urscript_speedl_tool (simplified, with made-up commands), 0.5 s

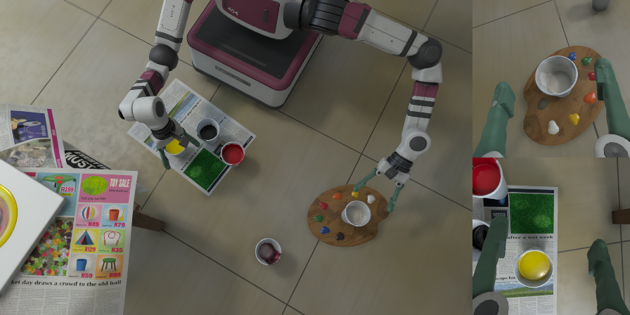R -180 1047 290, 26 91 -33, -78 0 -63, 100. L 414 1065 154, -42 60 -68, -85 0 53, 100. Camera 1245, -1 97 26, 100 1 0

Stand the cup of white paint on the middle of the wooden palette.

right: speedl(in_tool([0.000, 0.000, 0.000, 0.00, 0.00, 0.00]), a=5)
right: rq_move(0)
left: speedl(in_tool([0.003, 0.000, -0.002, 0.00, 0.00, 0.00]), a=5)
left: rq_move(0)
